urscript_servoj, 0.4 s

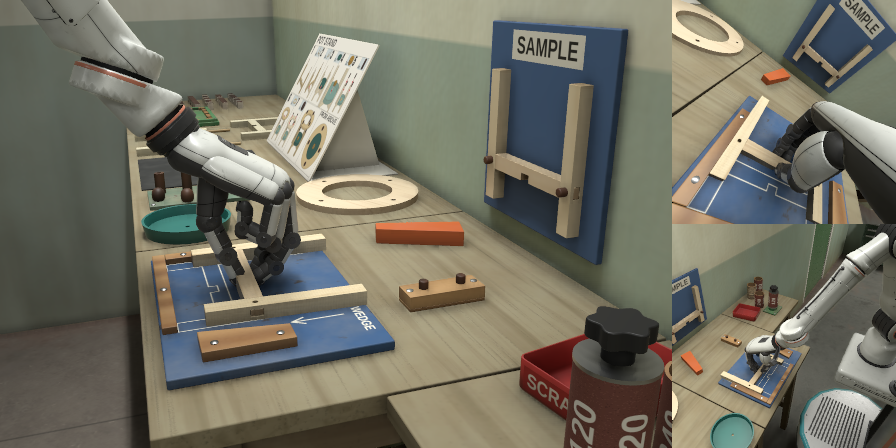R joints -45 17 127 -79 33 101, 487 310 26, 0 -1 -100, 100 -3 0, 4, tips 15 48 175, 32 73 177, 10 74 177, -14 61 80, -31 60 72. Torso joints 501. Base. Camera 394 -495 362, 23 92 -33, 97 -26 -2
servoj([-0.7906, 0.2887, 2.2101, -1.3797, 0.5727, 1.7546])
rq_move(247)
set_thumb([0.015, 0.048, 0.175])
set_index([0.032, 0.073, 0.177])
set_middle([0.010, 0.074, 0.177])
set_ring([-0.014, 0.061, 0.080])
set_little([-0.031, 0.060, 0.072])
set_torso([0.501])
set_base([0.000, 0.000, 0.0000])

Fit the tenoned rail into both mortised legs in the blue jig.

servoj([-0.8009, 0.2994, 2.1988, -1.3764, 0.5683, 1.7602])
rq_move(255)
set_thumb([0.025, 0.077, 0.164])
set_index([0.030, 0.059, 0.171])
set_middle([0.008, 0.061, 0.170])
set_ring([-0.014, 0.062, 0.079])
set_little([-0.030, 0.059, 0.072])
set_base([0.000, 0.000, 0.0002])
